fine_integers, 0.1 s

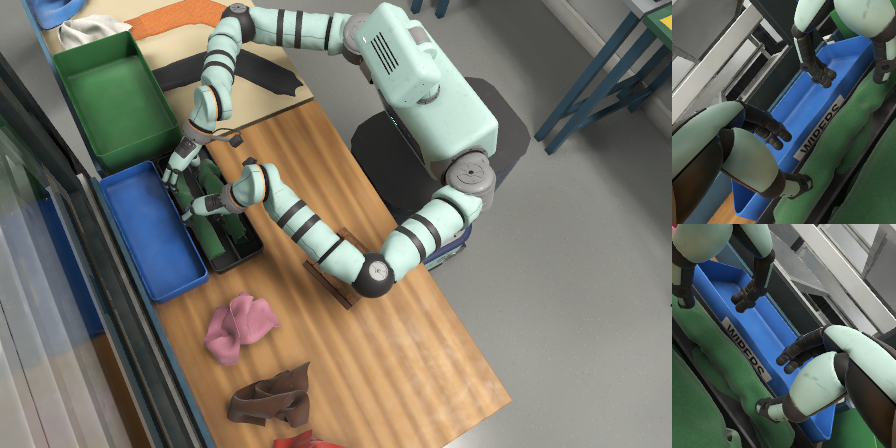R 688 -115 873, 19 11 -98, 93 30 21, 41, tips 13 12 105, 18 66 105, 4 66 106. L 686 -10 873, 19 -10 -98, -94 26 -21, 41, tips 13 -13 104, 18 -66 105, 3 -66 105. Base. Camera 741 506 1938, -27 -31 -91, -87 49 8
68804,-11452,87323,17851,24563,3032,4146,1263,1229,10459,1763,6649,10540,361,6620,10569,68595,-1018,87271,-18312,24145,-2951,4099,1253,-1255,10442,1767,-6607,10520,308,-6621,10494,0,0,0

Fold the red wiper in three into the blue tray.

68669,-11540,87742,17889,24507,3086,4140,1264,1282,10459,1757,6619,10541,366,6549,10564,68466,-809,87684,-18361,24106,-2940,4124,1254,-1292,10440,1763,-6629,10522,312,-6629,10489,-1,4,0
